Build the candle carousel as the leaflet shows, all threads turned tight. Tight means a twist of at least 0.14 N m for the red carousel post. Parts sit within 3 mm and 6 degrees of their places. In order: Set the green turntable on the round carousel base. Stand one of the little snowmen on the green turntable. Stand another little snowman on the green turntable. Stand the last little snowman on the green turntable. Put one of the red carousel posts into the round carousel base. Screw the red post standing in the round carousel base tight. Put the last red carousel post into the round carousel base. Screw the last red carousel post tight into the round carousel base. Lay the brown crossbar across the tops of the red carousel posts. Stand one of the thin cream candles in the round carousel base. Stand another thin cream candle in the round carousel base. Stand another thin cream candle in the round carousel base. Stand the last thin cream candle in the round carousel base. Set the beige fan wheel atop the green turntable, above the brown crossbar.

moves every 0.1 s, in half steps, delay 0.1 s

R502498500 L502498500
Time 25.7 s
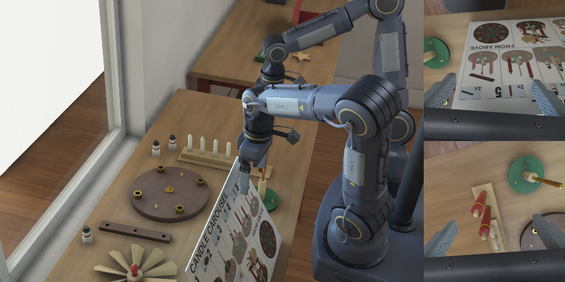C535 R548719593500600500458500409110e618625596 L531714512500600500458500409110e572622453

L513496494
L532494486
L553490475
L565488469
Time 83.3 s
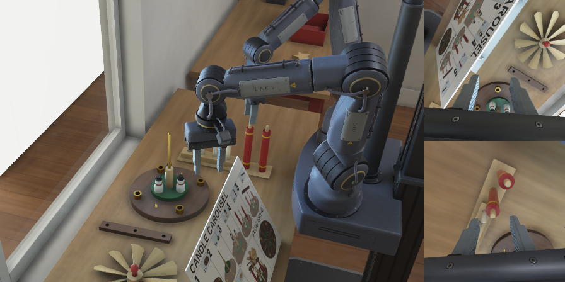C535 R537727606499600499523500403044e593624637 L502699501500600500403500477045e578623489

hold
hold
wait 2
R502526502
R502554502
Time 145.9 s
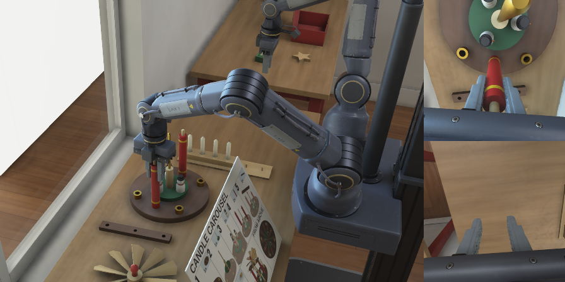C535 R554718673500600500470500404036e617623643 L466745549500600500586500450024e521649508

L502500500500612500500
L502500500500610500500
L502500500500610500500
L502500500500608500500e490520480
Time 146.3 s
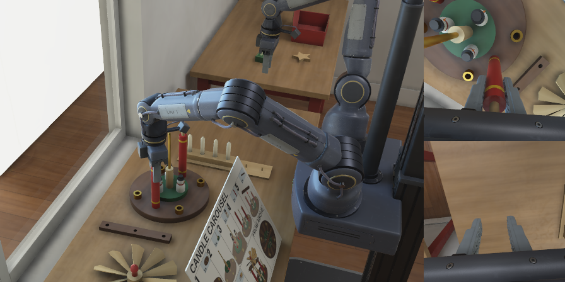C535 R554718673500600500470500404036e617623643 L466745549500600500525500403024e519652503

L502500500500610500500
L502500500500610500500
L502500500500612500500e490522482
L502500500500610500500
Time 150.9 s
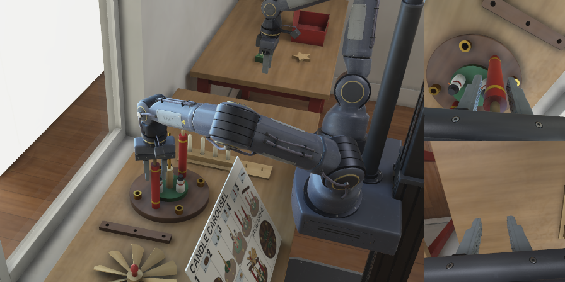C535 R554718673500600500470500404036e617623643 L466746549500600500403500476036e516661494

L502498498498390500500e504486516
L502498498500392502500
L502498500500390502500
L502498500500390500500
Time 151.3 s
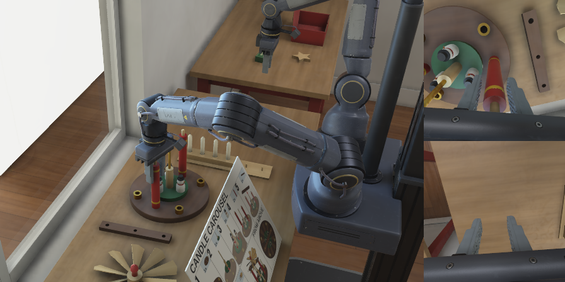C535 R554718673500600500470500404036e617623643 L466746549500600499449499414036e517657498

L502498500500392500500
L502498498500392500500e506488516
L502500500500392500500
L500500500500392500500
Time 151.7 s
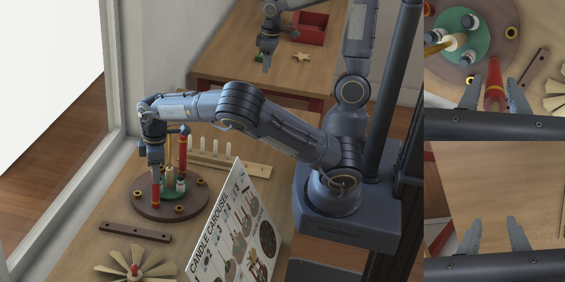C535 R554718673500600500470500404036e617623643 L466745549501600499525499403036e519654502

L500498500500392502500
L502498498500390502500e508486518
L502498498500390500500
L502498498500390500500
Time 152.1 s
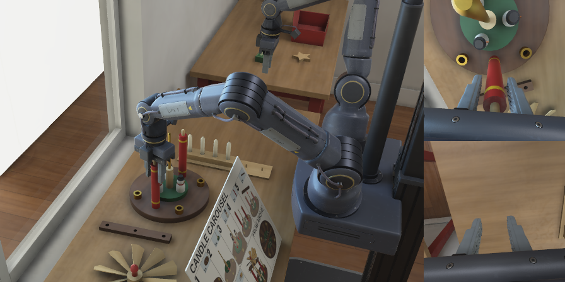C535 R554718673500600500470500404036e617623643 L466746549500600500586499448036e520650506

L502498500500388500500
L502498500500392502500e506488520
L502498500500392502500
L502498498500390500500
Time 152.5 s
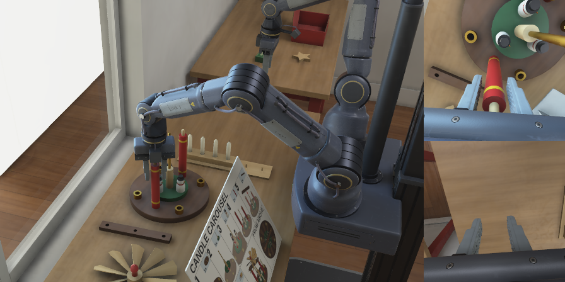C535 R554718673500600500470500404036e617623643 L466745549500600500597500525036e522648511

L502500498500396500500
L500498500500434500500
L502498500
hold
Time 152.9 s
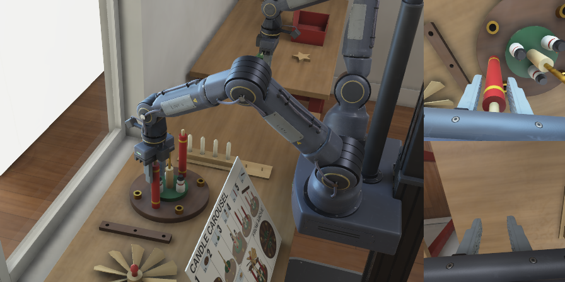C535 R554718673500600500470500404036e617623643 L466745549500600500567500575036e523645516

hold
L502498500500500500464
hold
hold
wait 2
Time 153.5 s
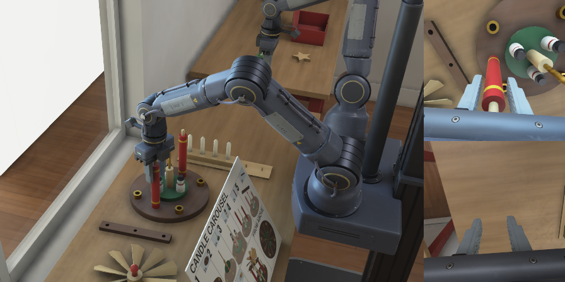C535 R554718673500600500470500404036e617623643 L466745549501600500566500575031e523645516

L502500500
L502500500500508500500
L502500500500544500500
L502500500502584500500
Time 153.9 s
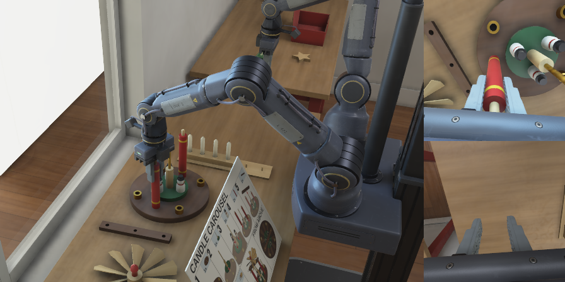C535 R554718673500600500470500404036e617623643 L466745549500600500568500573024e523645516

L502500500502604500500
L502500500502610500500
L502500500502612500500
L502500500502612500500
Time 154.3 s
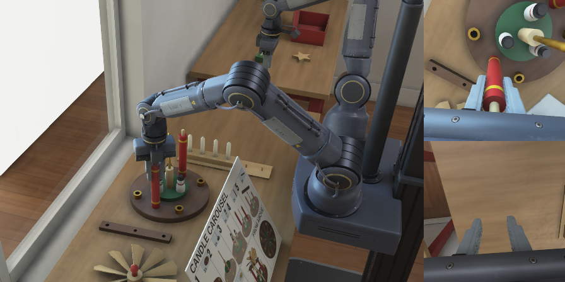C535 R554718673500600500470500404036e617623643 L466745549500600499599500516024e522647512

L502500500502608500500e489518470
L502500500502610500500
L502500500504608498500
L502500500502610498500
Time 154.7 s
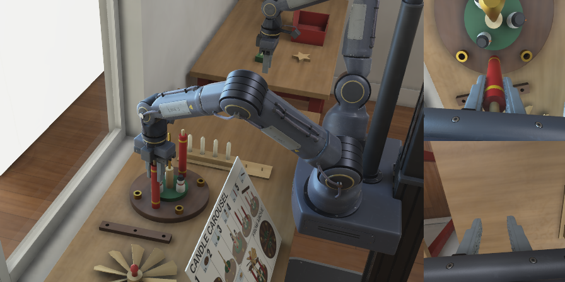C535 R554718673500600500470500404036e617623643 L466746549500600499581500441024e520650507

L502500500502610498500
L502500500502612498500e488524474
L502500500502608498500
L502500500502610498500
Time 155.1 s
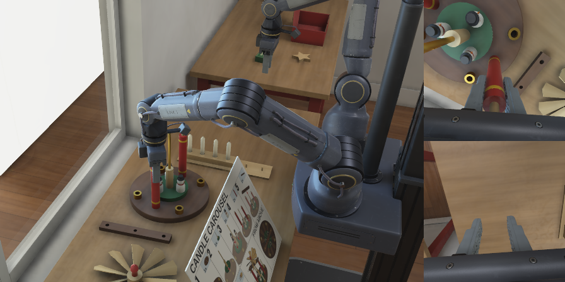C535 R554718673500600500470500404036e617623643 L466746549500600500515500401024e519653502

L502500500502610498500
L502500500502610498500e488526480
L502500500500608498500
L502500500500608498500
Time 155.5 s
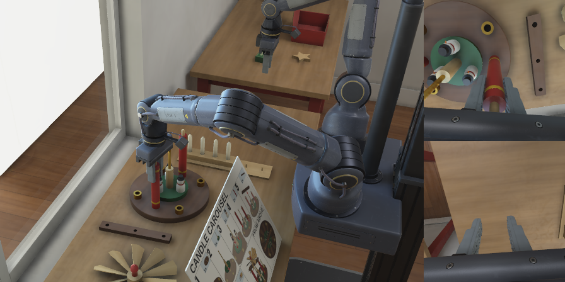C535 R554718673500600500470500404036e617623643 L466746549500600500440500420024e517657498

L502500500500608498500
L502500500500610498500e488528484
L502500500500608498500
L502500500500612498500
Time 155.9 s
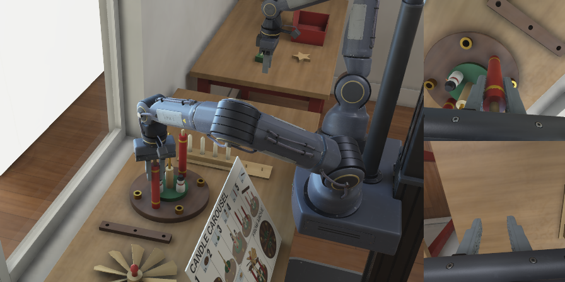C535 R554718673500600500470500404036e617623643 L466746549500600500401500485024e516661495

L502500500500610498500
L502500500500610498500e492524488
L502500500500610500500
L502500500500612500500
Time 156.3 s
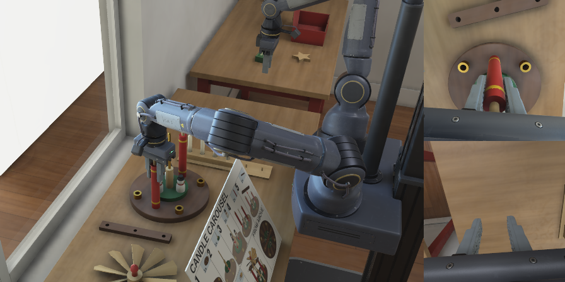C535 R554718673500600500470500404036e617623643 L466746549500600500420500559024e514665492

L502500500500610500500e492524490
L502500500500610500500
L502500500500610500500
L502500500500608500500e494522492
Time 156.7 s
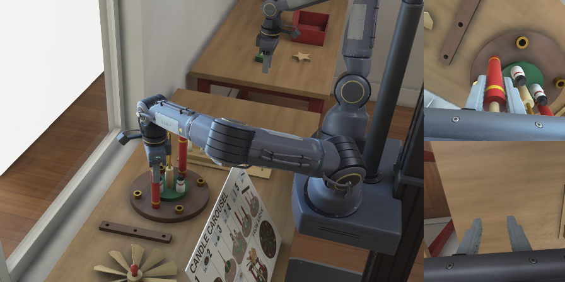C535 R554718673500600500470500404036e617623643 L466746549500600500487500599024e513669489

L502500500500608500500
L502500500500602500500
L502500500500566500500
hold
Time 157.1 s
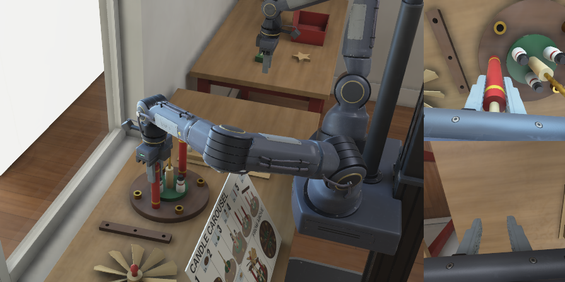C535 R554718673500600500470500404036e617623643 L466746549500600500559500581024e512673488

L502500500500504500500
hold
L502500500500500500512
hold
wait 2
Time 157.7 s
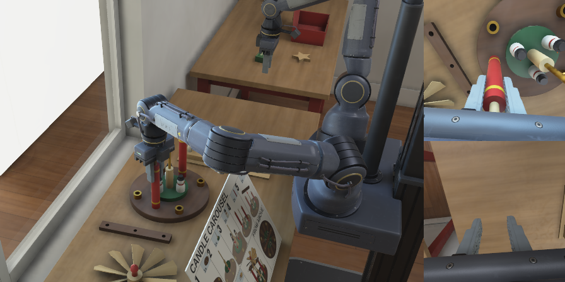C535 R554718673500600500470500404036e617623643 L466746549500600500568500573024e512673488

hold
hold
L502498498500492500500
L502498498500456500500e500500500
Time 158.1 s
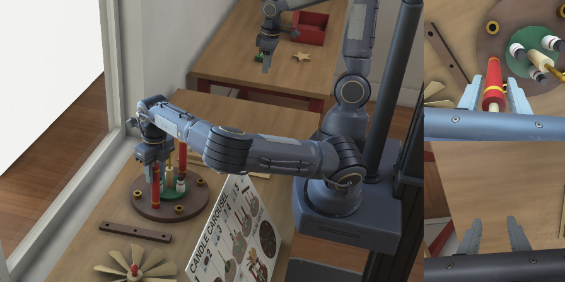C535 R554718673500600500470500404036e617623643 L466746549500600500568500573036e512673488

L502498500500418500500
L502498500500396502500
L500498500500390502500e504482508
L502498498500390500500
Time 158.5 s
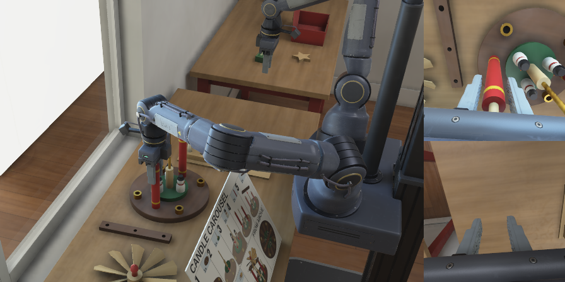C535 R554718673500600500470500404036e617623643 L466746549500600500525500597036e513671489

L502498498500392500500
L502498500500392500500
L502498500500392500500e504486510
L502498500500390500500
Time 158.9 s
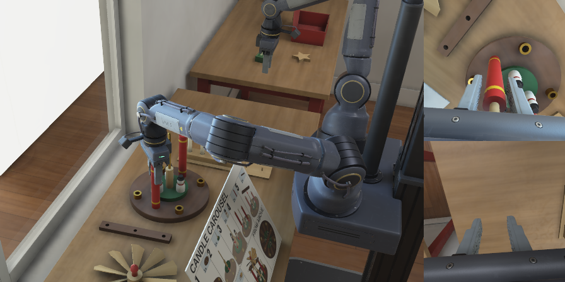C535 R554718673500600500470500404036e617623643 L466746549500600500449500586036e514667491

L500498498500392502500
L502498500500390502500
L502500500500390500500e504486514
L502498500500390500500
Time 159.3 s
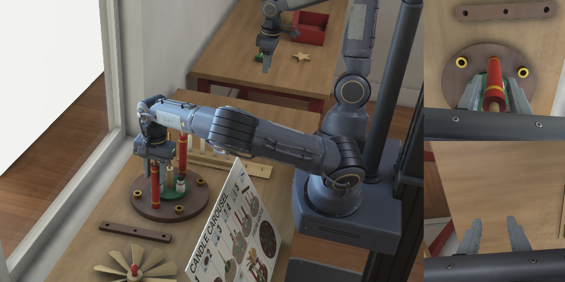C535 R554718673500600500470500404036e617623643 L466746549499600500403499525036e515663493

L502498498500390500500
L502498498500390500500
L502498498500392500500e504486516
L502498500500392500500
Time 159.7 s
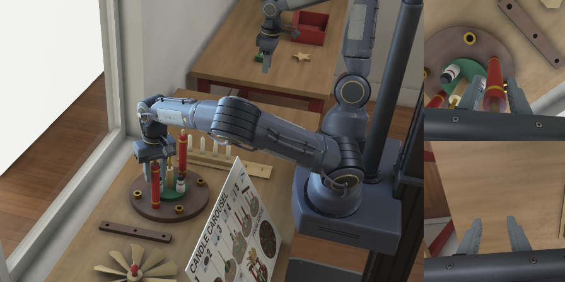C535 R554718673500600500470500404036e617623643 L466746549500600499415500448036e517659497

L502500500500390500500
L502498500500390500500
L502498498500390500500e504486516
L502498498500392500500
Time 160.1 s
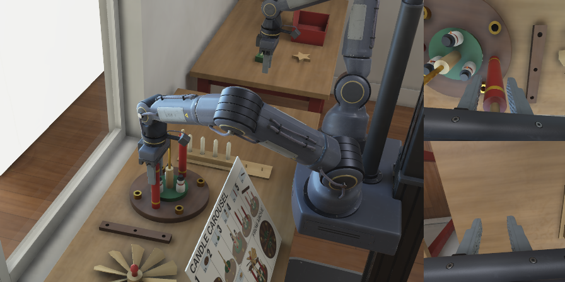C535 R554718673500600500470500404036e617623643 L466746549500600499477499403036e518655501

L502500500500392500500
L502498500500392500500
L502498500500392500500e506488520
L500498500500390500500
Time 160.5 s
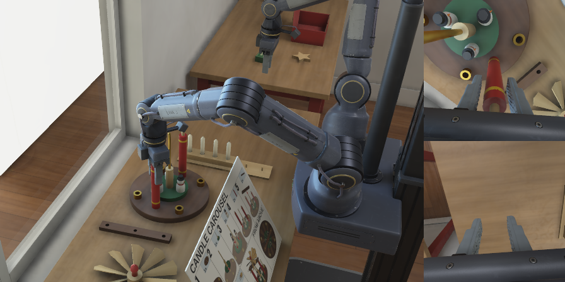C535 R554718673500600500470500404036e617623643 L466746549501600500552499415036e519652505

L502498498500390500500
L502498500500392502500
L502498500498390502500e508490522
L502498500500390500500
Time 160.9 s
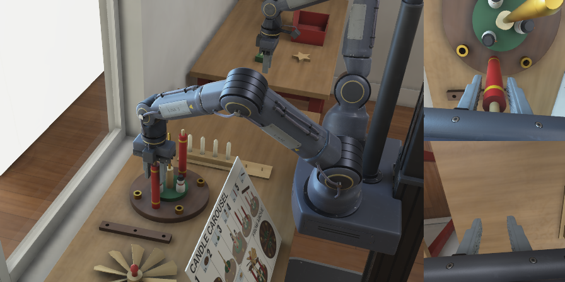C535 R554718673500600500470500404036e617623643 L466746549500600500597500476036e521648509

L500498498500388500500
L502498498500390500500
L502500498500400500500
L502498498500434500500
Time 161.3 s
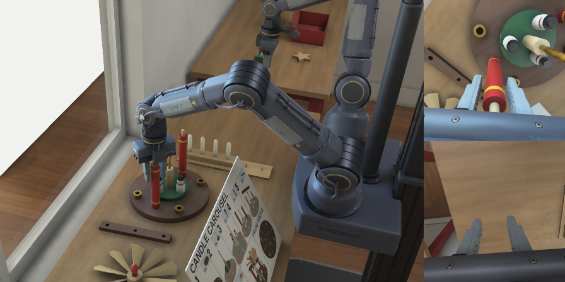C535 R554718673500600500470500404036e617623643 L466746549500600500585500552036e523646514

hold
hold
hold
L502500500500500500464
hold
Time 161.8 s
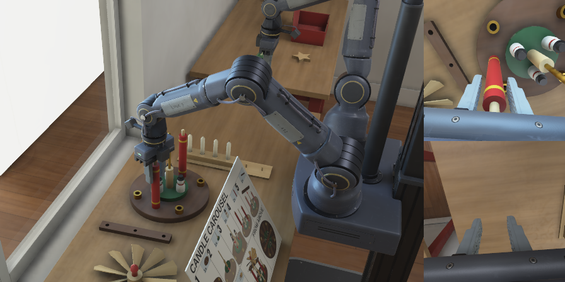C535 R554718673500600500470500404036e617623643 L466746549500600500567500575036e524645517

hold
hold
L502498500
hold
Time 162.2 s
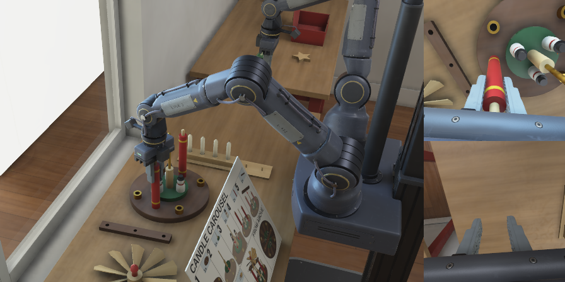C535 R554718673500600500470500404036e617623643 L466746549500600500566500575024e524645517

L502498500500524500500
L502498500502566500500
L502498500502598500500
L502498500502608500500
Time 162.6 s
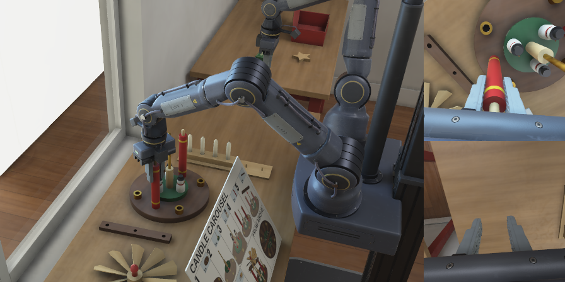C535 R554718673500600500470500404036e617623643 L466746549500600500586500551024e523646516

L502498500502608500500
L502498500502608500500
L502498500502610500500e489516468
L502498500502608500500
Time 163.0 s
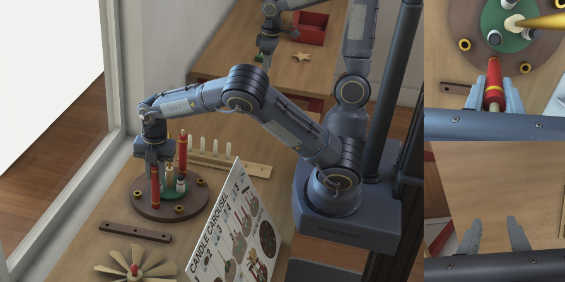C535 R554718673500600500470500404036e617623643 L466746549500600499597500477024e522648511

L502498500504610498500
L502498500502610498500
L502498500502610498500
L502498500502610498500e488522474
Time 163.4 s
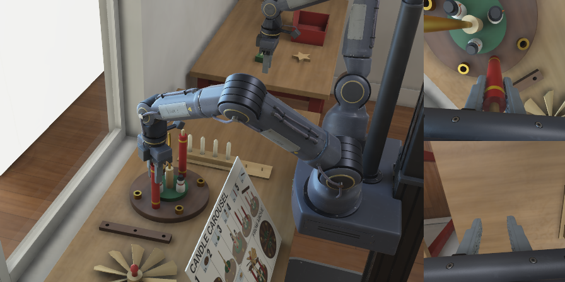C535 R554718673500600500470500404036e617623643 L466746549500600500551500414024e520651506

L504498500502610498500
L504498500502610498500
L504498500502610498500
L502498500502610498500e488526480
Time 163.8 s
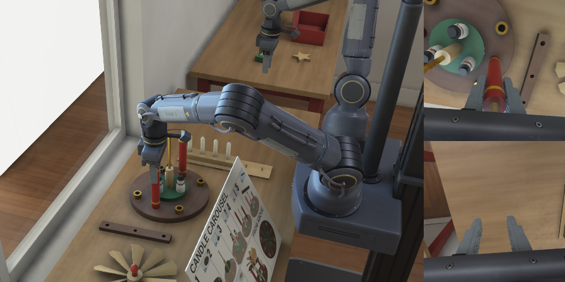C535 R554718673500600500470500404036e617623643 L466746549500600500475500403024e518654501

L502498500500610498500
L504498500500608498500
L502498500500592498500
L502498500500568498500
